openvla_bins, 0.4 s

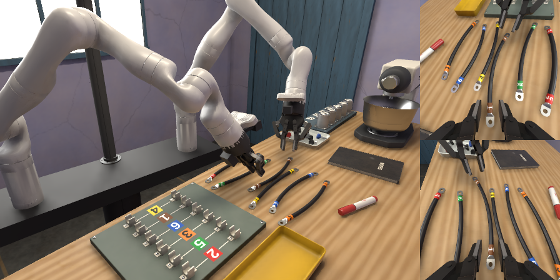R 130 81 801, 53 63 57, 59 21 -78, 28. L 273 14 947, -15 98 -14, -88 -7 47, 29. Camera 469, 0 -91 -41

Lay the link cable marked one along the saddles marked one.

128 131 128 128 128 128 83 129 131 129 128 128 128 88
